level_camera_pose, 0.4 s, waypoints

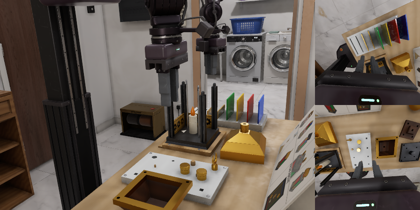R 17 169 596, 0 100 0, -47 0 -88, 28. L 187 199 1040, 0 100 0, 56 0 -83, 18. Base. Camera 376, -2 29 96, 100 6 0
R504542399500600500453500412028 L547550510500600500556500417018 B500500500

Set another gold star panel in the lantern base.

L549579516500600500588500452021
